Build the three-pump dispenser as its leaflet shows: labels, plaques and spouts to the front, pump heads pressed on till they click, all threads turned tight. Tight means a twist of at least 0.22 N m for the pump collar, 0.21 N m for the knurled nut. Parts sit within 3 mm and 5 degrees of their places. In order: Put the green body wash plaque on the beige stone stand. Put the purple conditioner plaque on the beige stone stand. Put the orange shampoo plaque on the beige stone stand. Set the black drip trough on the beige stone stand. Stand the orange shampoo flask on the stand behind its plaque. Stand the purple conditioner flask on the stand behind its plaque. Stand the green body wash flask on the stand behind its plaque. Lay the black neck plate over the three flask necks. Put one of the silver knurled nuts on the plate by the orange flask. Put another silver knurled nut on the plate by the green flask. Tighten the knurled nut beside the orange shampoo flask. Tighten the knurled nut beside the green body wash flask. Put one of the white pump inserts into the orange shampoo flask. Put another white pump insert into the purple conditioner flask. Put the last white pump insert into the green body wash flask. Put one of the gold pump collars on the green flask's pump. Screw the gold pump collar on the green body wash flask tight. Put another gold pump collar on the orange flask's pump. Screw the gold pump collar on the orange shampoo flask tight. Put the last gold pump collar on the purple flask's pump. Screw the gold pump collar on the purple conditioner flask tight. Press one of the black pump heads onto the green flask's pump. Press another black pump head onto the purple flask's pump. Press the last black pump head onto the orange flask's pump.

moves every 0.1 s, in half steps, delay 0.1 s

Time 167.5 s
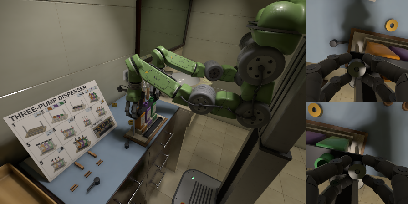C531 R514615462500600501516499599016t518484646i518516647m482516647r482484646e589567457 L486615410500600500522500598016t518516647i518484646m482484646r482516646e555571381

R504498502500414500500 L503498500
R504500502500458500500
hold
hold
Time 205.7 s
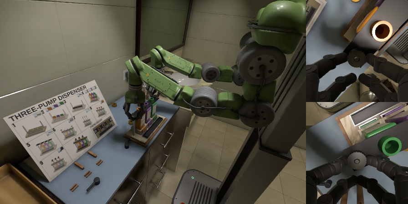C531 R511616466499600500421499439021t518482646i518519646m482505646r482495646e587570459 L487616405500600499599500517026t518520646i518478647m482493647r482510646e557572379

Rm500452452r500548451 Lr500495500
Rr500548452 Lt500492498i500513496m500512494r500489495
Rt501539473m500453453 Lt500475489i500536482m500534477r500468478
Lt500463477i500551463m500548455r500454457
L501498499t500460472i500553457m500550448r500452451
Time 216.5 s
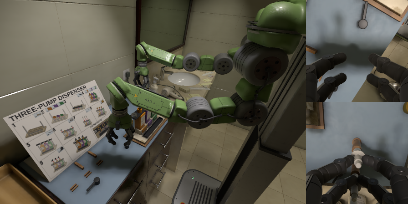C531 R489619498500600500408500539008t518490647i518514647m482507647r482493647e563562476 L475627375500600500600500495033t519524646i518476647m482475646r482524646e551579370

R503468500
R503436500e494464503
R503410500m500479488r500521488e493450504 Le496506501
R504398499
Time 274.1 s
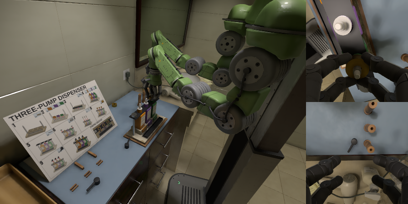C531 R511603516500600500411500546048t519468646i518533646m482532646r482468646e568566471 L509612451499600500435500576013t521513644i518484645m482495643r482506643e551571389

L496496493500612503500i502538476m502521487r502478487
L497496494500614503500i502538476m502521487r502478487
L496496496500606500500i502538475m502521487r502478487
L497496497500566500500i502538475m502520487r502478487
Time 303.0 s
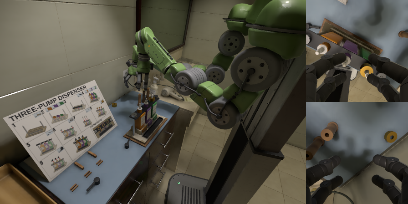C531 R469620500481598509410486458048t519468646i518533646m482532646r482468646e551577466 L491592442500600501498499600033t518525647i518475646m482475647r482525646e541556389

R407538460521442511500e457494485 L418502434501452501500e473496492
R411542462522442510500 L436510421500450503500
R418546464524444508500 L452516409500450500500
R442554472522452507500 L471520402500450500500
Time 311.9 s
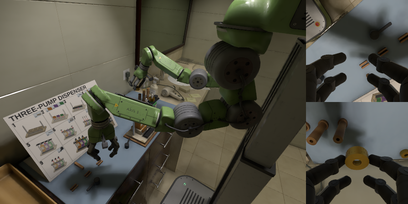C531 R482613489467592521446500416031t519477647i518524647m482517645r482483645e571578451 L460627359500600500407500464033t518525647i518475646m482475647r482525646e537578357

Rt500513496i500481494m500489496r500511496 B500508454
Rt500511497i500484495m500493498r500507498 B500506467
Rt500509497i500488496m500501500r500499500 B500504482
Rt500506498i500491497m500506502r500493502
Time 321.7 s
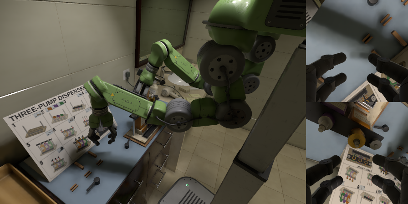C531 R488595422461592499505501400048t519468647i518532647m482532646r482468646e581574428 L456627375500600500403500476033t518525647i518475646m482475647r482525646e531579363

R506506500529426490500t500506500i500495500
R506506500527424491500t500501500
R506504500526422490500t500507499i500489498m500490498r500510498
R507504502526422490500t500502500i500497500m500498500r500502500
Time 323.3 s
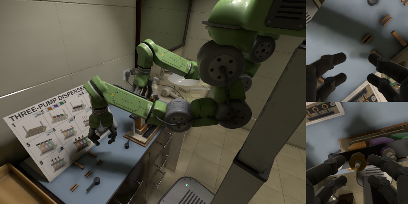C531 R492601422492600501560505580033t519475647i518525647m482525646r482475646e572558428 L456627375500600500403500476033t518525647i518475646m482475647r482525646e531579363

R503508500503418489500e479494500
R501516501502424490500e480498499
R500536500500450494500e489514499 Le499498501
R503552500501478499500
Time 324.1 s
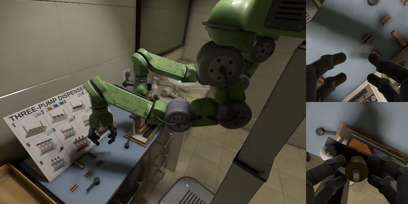C531 R492611422500600501501499600033t519475647i518525647m482525646r482475646e568560427 L456627375500600500403500476033t518525647i518475646m482475647r482525646e531579363

Rt500503500i500497500m500498500r500502500
R503500500499502501500t500509500i500491500m500492500r500508500
R503498500499504501500t500502500i500498500m500498500r500503500
R503498500501506501500t500512495i500483493m500483494r500517494
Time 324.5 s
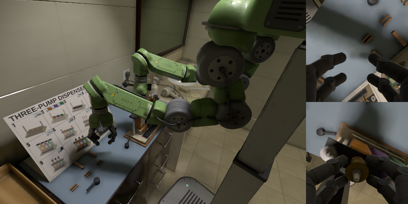C531 R492612422500600500502500600027t519479647i518522647m482523646r482477646e568561428 L456627375500600500403500476033t518525647i518475646m482475647r482525646e531579363

R503498500501512501500t500503500i500497500m500498500r500502500
R503498500500546500500t500499501i500501501m500498501r500502501
R503498500500586500500t500510496i500485494m500486495r500515495
R503500500500606500500t500527486i500463478m500464479r500536479
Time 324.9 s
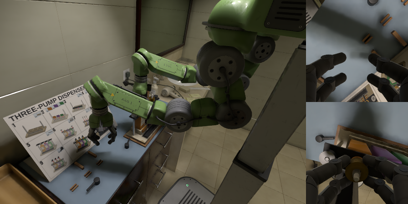C531 R492611422500600501527499596018t519483647i518517646m482516646r482484646e568562427 L456627375500600500403500476033t518525647i518475646m482475647r482525646e531579363

R503500500500608500500t500537475i500452461m500453462r500548461
R503498500500608500500r500547461
R503496500500608500500t498531479i500454464m500457466r500545464
R501496501500608500500t497524483i500456466m500458467r500544466
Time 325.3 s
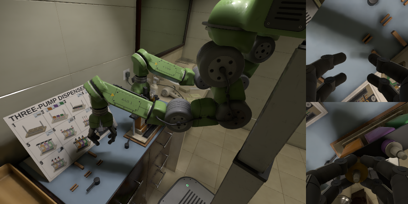C531 R492612422501600500588499547000t522497640i518512644m482511644r482486645e567566427 L456627375500600500403500476033t518525647i518475646m482475647r482525646e531579363

R501496501501608501500t496515489i500461472m500463473r500541471
R501496501503608500500t496512492i500464477m500467478r500537476
R501496501501608499500t496510494i500467480m500470481r500534479e493504501
R501496501500608500500t497509495i500470482m500472483r500532482
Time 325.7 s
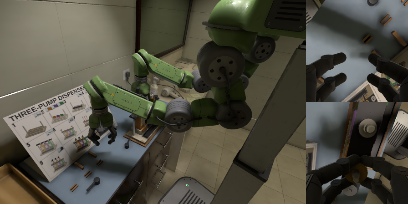C531 R492612421500600500597500478000t522497640i518512644m482511644r482486645e566571427 L456627375500600500403500476033t518525647i518475646m482475647r482525646e531579363

R503496503500608500500t497508495i500471483m500473484r500530483e496500501
R503496503500608500500t497507496i500473485m500475486r500529484e494494500
R503498503499608499500t497506497i500475486m500477487r500528485
R504498504500608500500t497505497i500476487r500526486e496498501 Le497502500
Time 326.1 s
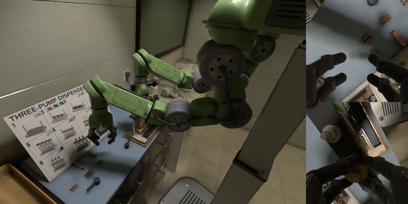C531 R492612421500600500542500409000t522497641i518512644m482511644r482486645e566572427 L456627375500600500403500476033t518525647i518475646m482475647r482525646e531578363

R504498504500608500500m500478488r500526487
R504498504500608500500t497504497i500478488m500479488r500525487
R504498504500608500500t497504498i500478489m500480489r500524488
R506498503500608500500
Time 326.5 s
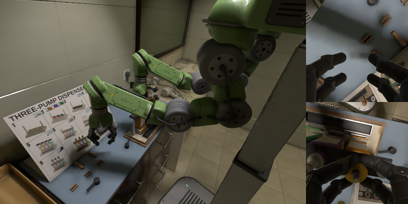C531 R491612421500600500464500407000t521496641i518512644m482511644r482486645e565573427 L456627375500600500403500476033t518525647i518475646m482475647r482525646e531579363

R506498503499608501500m500479489
R506498503499608501500
R507498502500608500500
R507498502500608500500t497503498i500479490m500480490r500523489
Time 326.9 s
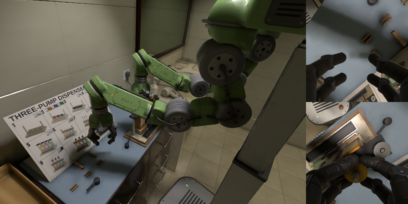C531 R491612422500600500412499453000t521496641i518512644m482512644r482486645e564577427 L456627375500600500403500476033t518525647i518475646m482475647r482525646e531579363

R507498502500608500500
R507498502501608501500t497502498i500481490m500481490r500522489
R507498499501608501500
R507498499500608500500t497503498
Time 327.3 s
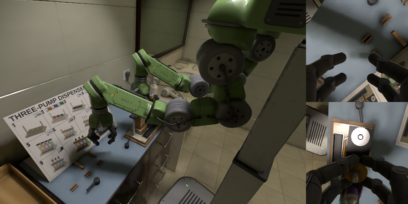C531 R491612422499600500409499541000t521496641i518511645m482512644r482486645e564578427 L456627375500600500403500476033t518525647i518475646m482475647r482525646e531579363

R507498499500600500500t497506497i500477488m500478488r500526487
R507498499500562500500t497507496i500475486m500475486r500528485
R506498497501522501500t497508496i500474485r500529484
R506496497501504501500t497507496i500475486
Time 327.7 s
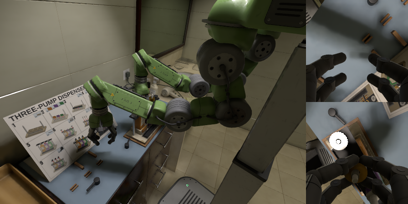C531 R491612422500600500446500584000t521496641i518511644m482511644r482485645e564578427 L456627375500600500403500476033t518525647i518475646m482475647r482525646e531579363

Rr500528485
Rt498506496i500476486m500477487r500527485
R506498497500496500500t498501499i500484492m500484492r500520491
R506498497500494500500t498490503i500500499m500500499r500504498
R506496497500494500500t498481505i500511502m500511502r500492501
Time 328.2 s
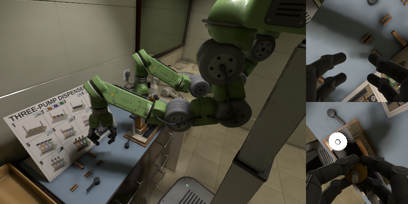C531 R491612422499600500447499585000t521496641i518511644m482511644r482485645e564578427 L456627375500600500403500476033t518525647i518475646m482475647r482525646e531579363

R506498497500486500500t498479506i500513502m500513502r500490501
R506500497501450499500t498479505i500514502m500513502r500490501
R504498499501410501500t498492502i500506501m500506501r500495501
R503498500500392500500t499500500i500501500m500501500r500499500
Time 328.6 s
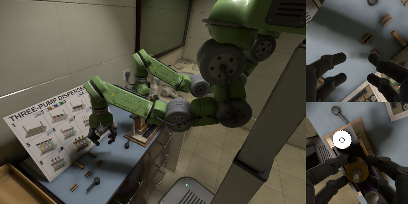C531 R492612422500600500433499574032t519475647i518523646m482523646r482477646e564577427 L456627375500600500403500476033t518525647i518475646m482475647r482525646e531579363

R504500502500390500500t500503500i500499500m500499500r500501500
R503498500500390500500t500503500
R503500500500390500500
R503498500500390500500
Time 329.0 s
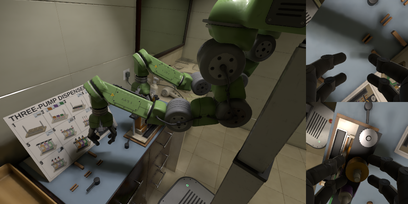C531 R492612422499600500400499502033t519475647i518524647m482525646r482475646e565574427 L456627375500600500403500476033t518525647i518475646m482475647r482525646e531579363

R503498500500390500500
R503498500500392500500
R503498500500392500500
R503498500500390500500
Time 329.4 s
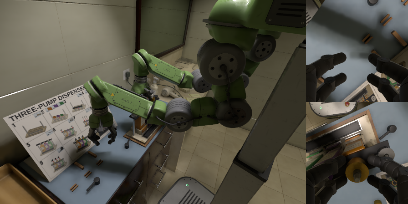C531 R492612422500600500431500428032t518476647i518524647m482524646r482476646e566570428 L456627375500600500403500476033t518525647i518475646m482475647r482525646e531579363

R503498500500390500500
R504498499500390500500
R506500500500390500500
R504500502500390500500
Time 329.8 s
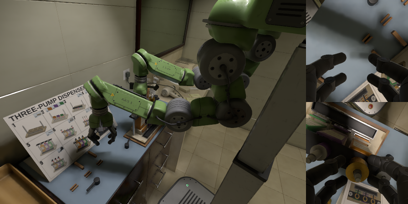C531 R492612422500600500506500400032t518476647i518524647m482524646r482476646e567566428 L456627375500600500403500476033t518525647i518475646m482475647r482525646e531579363

R503498500500390500500
R503498500499390501500
R503498500499392501500
R503498500500392500500
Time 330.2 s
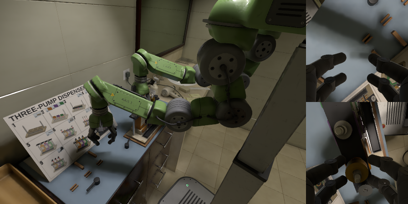C531 R492612422501600500571499429032t518476647i518524647m482524646r482476646e568562428 L456627375500600500403500476033t518525647i518475646m482475647r482525646e531579363

R503498500500390500500
R503498500501390501500e500498500
R504498499500390503500e500508500
R504498499500390500500e500504500
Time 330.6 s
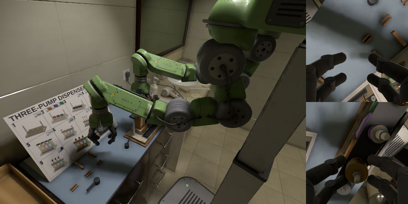C531 R492612422501600501599499514032t518476647i518524647m482524646r482476646e568560428 L456627375500600500403500476033t518525647i518475646m482475647r482525646e531579363

R503498500500390500500e497500500
R503500500500390500500
R503500500500390500500e500502500 Le497498500
R503496500500390500500
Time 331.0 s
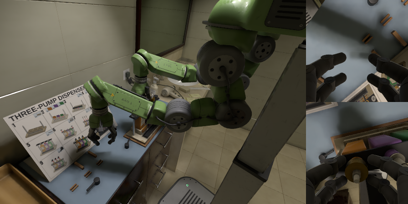C531 R492612422500600501557499582032t518476647i518524647m482524646r482476646e568560427 L456627375500600500403500476033t518525647i518475646m482475647r482525646e531579363

R503498500500390500500
R503498500499390501500
R503498500500398500500
R504498502500436500500
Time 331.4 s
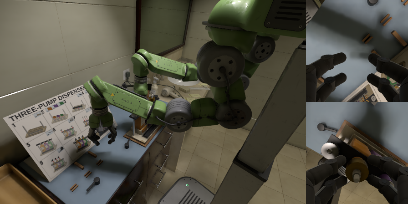C531 R492612422500600501488499599032t518476647i518524647m482524646r482476646e569558428 L456627375500600500403500476033t518525647i518475646m482475647r482525646e531579363

R503498500
hold
R503498500500500500500
Re497534500
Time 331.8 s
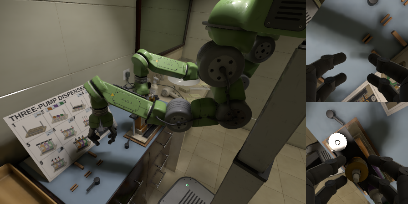C531 R492612422499600501451499587032t518476647i518524647m482524646r482476646e569556428 L456627375500600500403500476033t518525647i518475646m482475647r482525646e531579363

hold
R504500499
Rt500504499i500497500m500498500r500502500
R503498500500502500500t500506499i500492500m500492500r500508500
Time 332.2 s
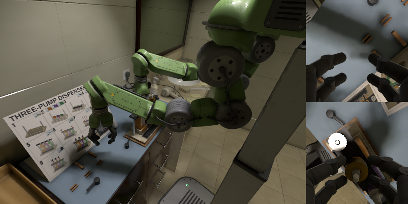C531 R492612422500600501451499587032t518476647i518524647m482524646r482476646e569557428 L456627375500600500403500476033t518525647i518475646m482475647r482525646e531579363

R503498500500504500500t500506500i500490500m500490500r500510500
R503498500500504500500t500504500i500495500m500495500r500505500e497514500 Le497498500
R503500500500512500500t500504500i500496500m500495500r500504500
R503500500500550500500t500507497i500488496m500489496r500511496
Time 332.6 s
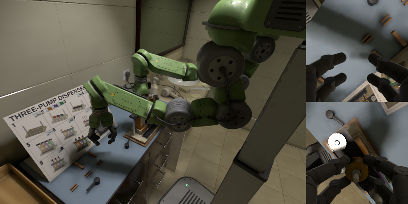C531 R492612422500600501453499588019t518482647i518517647m482517647r482483647e569558427 L456627375500600500403500476033t518525647i518475646m482475647r482525646e531579363

R503498500500588500500t500523489i500467482m500467482r500532482
R503498500501606501500t500534478i500454465m500454465r500546465
R503498500501610501500t500530481i500457468m500459469r500543468
R503496500500610503500t499526485i500459472m500461473r500541472
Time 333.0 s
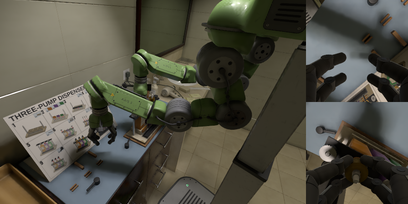C531 R492612422500600501507499600008t520489644i518512645m482511645r482487645e568562427 L456627375500600500403500476033t518525647i518475646m482475647r482525646e531579363

R503496500499610501500t497521489i500461475m500463476r500539475e496510501
R503496500500610500500t497519490i500463476m500465478r500537477
R503496500501610501500t497517491i500466479m500468480r500535479
R503496500501610501500t497515492i500469482m500471483r500532482
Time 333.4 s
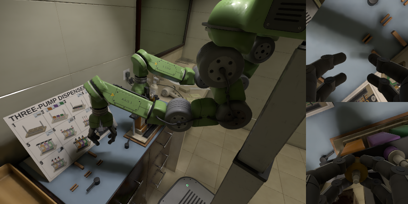C531 R492613422501600500578499563006t521490644i518512646m482511645r482487645e567565427 L456627375500600500403500476033t518525647i518475646m482475647r482525646e531578363

R501496501501610501500t497513494i501472485m501474486r501529485
R501496501501610501500t497512495i501474486m501476487r501527486
R501496501501610501500t497511495i501475487m501477488r501526487
R501496501500610500500t497510495i501477488m501479489r501524488
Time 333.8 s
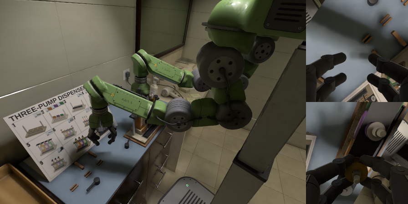C531 R492613422501600500599499486007t521490644i518512646m482511645r482487645e566570427 L456627375500600500403500476033t518525647i518475646m482475647r482525646e531578363

R503498503500610500500t497509496i501478489m501481490r501522489e494504500
R503498503501610499500t497508496i501480490m501482491r501521490e499496499
R503498503501610499500t497508497i501480491m501482492r501520491e499496499
R504498502500610500500i501480491m501482492r501520491e500498500
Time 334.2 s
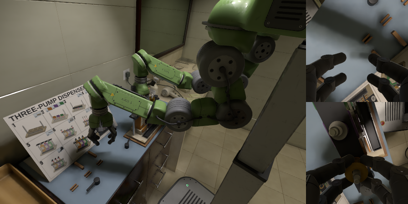C531 R492613421500600499557499418007t520489644i518512646m482511645r482487646e565572428 L456627375500600500403500476033t518525647i518475646m482475647r482525646e531578363

R504498502500610500500i502480491m502482492r502520491
R504498502500610500500t498507497i502481491m502483492r502520491e497498500 Le497502500
R504498502501612499500t498506498i502483492m502484493r502518492e499496499
R504498502500612500500t498505498i502484493m502486494r502516493e499498499
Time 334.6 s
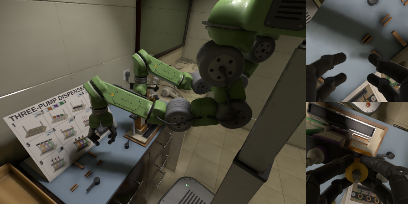C531 R492613422500600499488499401007t520489645i518512646m482512646r482487646e566573428 L456627375500600500403500476033t518525647i518475646m482475647r482525646e531578363

R506498503500610500500t497504498i502485493m502487494r502515493e497502500
R506498503500610500500i502487494m502488495r502514494e499500501
R504498502500610500500t498503499i502487495m502489495r502513495e499500501
R506498500500610500500t498504499i502486494m502487494r502515494e499500501
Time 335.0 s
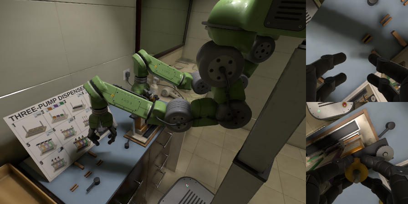C531 R491613422499600500413499451009t520488645i518513646m482512646r482487646e566573427 L456627375500600500403500476033t518525647i518475646m482475647r482525646e531579363

R506498500500610500500t498506498i502484493m502485493r502517493e500500500
R506498500500610500500t498505498i502484493m502486494r502516493
R506498500500610500500t498504498i502486493m502487494r502515493
R506498500500610500500i502487494m502489495r502513494
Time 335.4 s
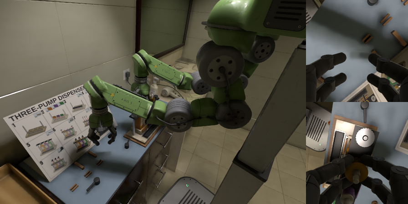C531 R491613422499600500405499530008t520488645i518513646m482512646r482487646e565574427 L456627375500600500403500476033t518525647i518475646m482475647r482525646e531579363

R506498500500602500500t498503499i503488495m503489496r503513495
R506498500500564500500t498504499i503486494m503487495r503514494
R504498499500524500500t498506498i503484493m503485493r503517493
Ri503484493m503486494r503517493
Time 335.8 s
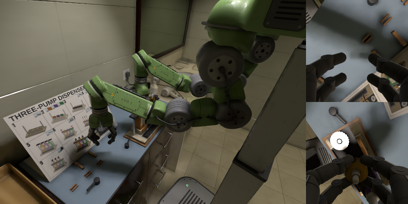C531 R492613422500600501445499584009t520488645i518513646m482512646r482486646e564577427 L456627375500600500403500476033t518525647i518475646m482475647r482525646e531579363

Rt498503499i503488495m503489496r503513495
Rt499501499i502493497m502494497r502508497
R504498499500498500500t499500500i501498499m501498499r501503499
R504498499500496500500t500499500i500501500m500500499r500499500
R504498499501494501500m500501500r500499500
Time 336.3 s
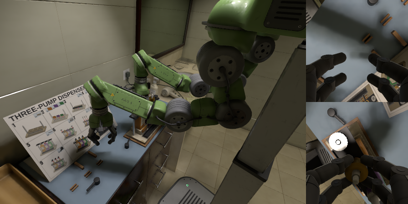C531 R492613422500600500447500585010t520488645i518514646m482513646r482486646e564577427 L456627375500600500403500476033t518525647i518475646m482475647r482525646e531579363

R504498499500488503500t500498500i500501500m500501500r500498500
R504498499499452501500t499497500i500502500m500502500r500498500
R503498500500412500500t499493500i500505499m500507500r500494500
R503498500500394500500t499489501i500509499m500511500r500490500
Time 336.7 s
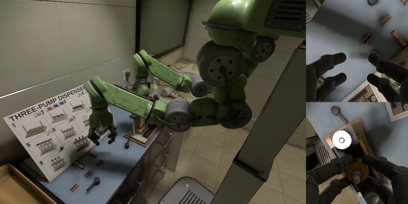C531 R492613422499600500433499574015t520486645i518516647m482515646r482484646e565577427 L456627375500600500403500476033t518525647i518475646m482475647r482525646e531579363

R503498500500390500500t499489501i500509500m500511500r500493500
R504500502500390500500t499495501i500505501m500505501
R504498502500390500500t499500500
R503498500500390500500t500502500i500499500m500499500
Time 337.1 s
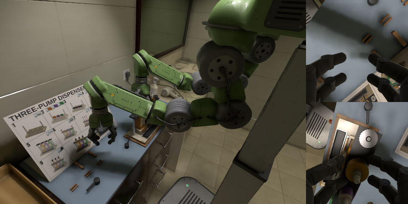C531 R492613422499600500401499513034t519475646i518524646m482525646r482476646e566574427 L456627375500600500403500476033t518525647i518475646m482475647r482525646e531579363

R503498500500390500500
R503498500500390500500m500499500
R503498500500390500500
R503498500500390500500
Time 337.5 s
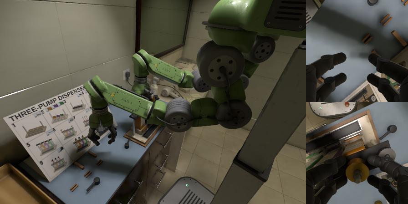C531 R492613422500600499431500428032t519476646i518524646m482524646r482476646e566570428 L456627375500600500403500476033t518525647i518475646m482475647r482525646e531579363

R503500500500390500500
R503500500499390501500
R503498500499390501500
R503498500501392501500
